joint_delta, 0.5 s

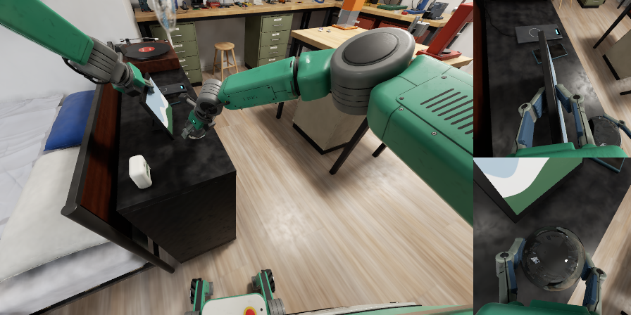R joints 97 -1 61 66 90 36 33, 657 92 61, 42 38 -82, 66 -75 -1, 86. L joints 132 -1 3 85 61 -4 137, 736 242 184, 69 -11 -71, 14 -95 29, 13. Torso joints 221. Base. Camera 125 -7 482, 66 -8 -75, -11 -99 0

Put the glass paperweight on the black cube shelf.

R485495493489492490503490 L477526529494492528479488 B500500500
